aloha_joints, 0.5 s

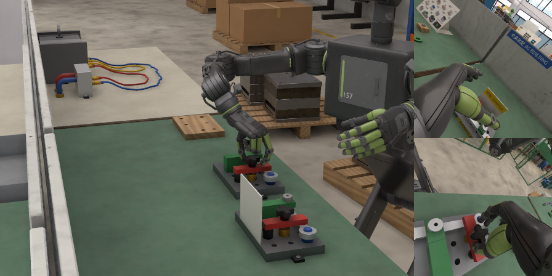R joints 85 37 -84 87 120 -75 -65, 455 -86 87, -1 2 -100, -37 93 2, 43, tips 15 17 124, 24 76 126, 7 76 126, -10 41 66, -21 39 60. L joints 25 40 9 126 50 -70 85, 517 259 265, 53 -78 -32, -83 -56 -1, 96, tips 15 12 123, 21 -106 124, 4 -106 125, -13 -107 122, -28 -104 102. Torso joints 382. Base. Camera 1610 1066 710, -61 -72 -33, -76 65 -1
[0.437, 0.693, 0.162, 2.194, 0.881, -1.230, 1.479, 1.00, 0.015, 0.012, 0.123, 0.021, -0.106, 0.124, 0.004, -0.106, 0.125, -0.013, -0.107, 0.122, -0.028, -0.104, 0.102, 1.478, 0.644, -1.458, 1.526, 2.091, -1.315, -1.140, 0.45, 0.015, 0.017, 0.124, 0.024, 0.076, 0.126, 0.007, 0.076, 0.126, -0.010, 0.041, 0.066, -0.021, 0.039, 0.060, 0.382, 0.000, 0.000, 0.000]

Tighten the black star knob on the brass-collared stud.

[0.436, 0.693, 0.163, 2.194, 0.882, -1.229, 1.479, 1.00, 0.015, 0.012, 0.123, 0.021, -0.106, 0.124, 0.004, -0.106, 0.125, -0.013, -0.107, 0.122, -0.028, -0.104, 0.102, 1.486, 0.624, -1.465, 1.510, 2.083, -1.349, -1.156, 0.45, 0.015, 0.017, 0.125, 0.023, 0.076, 0.126, 0.007, 0.077, 0.126, -0.010, 0.041, 0.066, -0.021, 0.039, 0.060, 0.382, 0.000, 0.000, 0.000]
